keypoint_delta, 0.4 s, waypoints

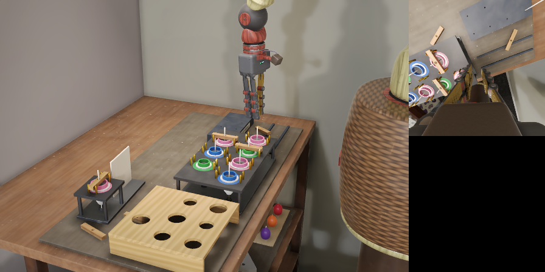R 155 536 1366, 7 100 -3, 67 -3 74, 24. Base. Camera 687, 0 41 91, 100 0 0

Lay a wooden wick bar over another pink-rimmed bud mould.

R524571650507501502526495477 B500500500
